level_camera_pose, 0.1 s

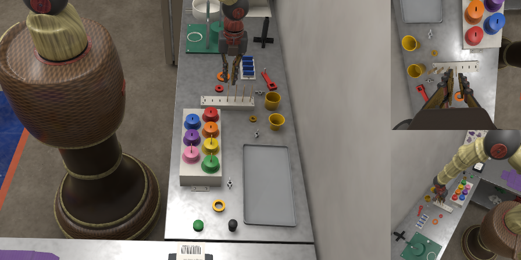R 118 946 995, 0 100 -5, -100 0 3, 13. Camera 1093, 0 78 62, 100 0 0
R529737499500600495400500503013

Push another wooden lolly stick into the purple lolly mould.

R529739498
